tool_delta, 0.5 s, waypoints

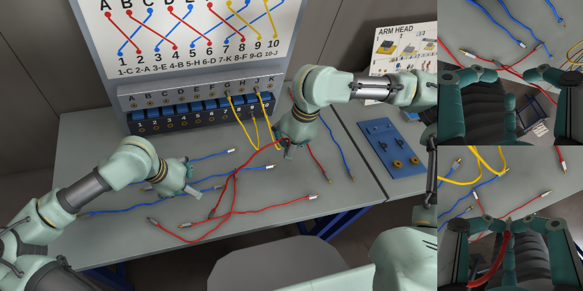R 212 629 424, 0 100 0, 68 0 -73, 9, tips 0 -15 131, 10 4 131, -11 4 131. L -58 695 338, 43 89 17, 9 -23 97, 42, tips 0 29 133, 25 -14 133, -25 -14 132. Base. Camera 1698, 3 82 57, 100 -3 0

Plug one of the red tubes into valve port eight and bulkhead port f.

R500500500500500500491t500508495i493494495m508491492 L499487524505511492501t500500500i500500500m501500500 B500500500
